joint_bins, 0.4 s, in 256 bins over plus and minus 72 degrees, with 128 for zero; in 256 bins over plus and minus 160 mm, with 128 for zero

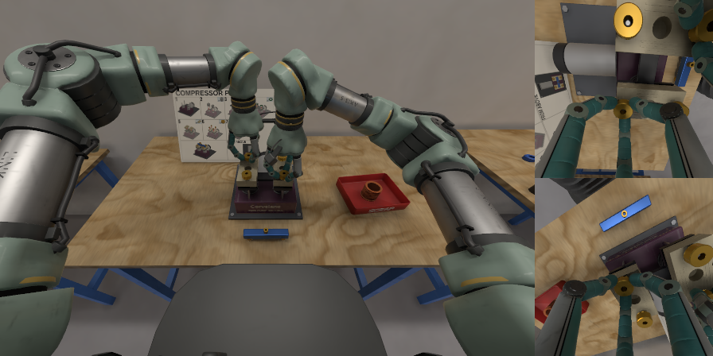R joints 90 18 -69 99 -143 142 173, 467 -46 184, 0 0 -100, 84 55 0, 21, tips 0 -19 146, 17 8 146, -14 11 145. L joints 110 16 -105 80 -101 102 -118, 546 57 183, 0 0 -100, -84 -54 0, 21, tips 0 17 146, 16 -10 146, -17 -8 146. Torso joints 293. Base. Head 0 45. Camera 108 0 530, 70 0 -71, 0 -100 0

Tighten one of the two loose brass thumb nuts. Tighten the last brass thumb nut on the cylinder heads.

130 129 125 128 133 123 111 45 128 114 134 147 135 137 115 141 136 128 128 129 128 127 129 148 44 128 141 134 145 119 137 109 123 137 128 128 128 128 128 128
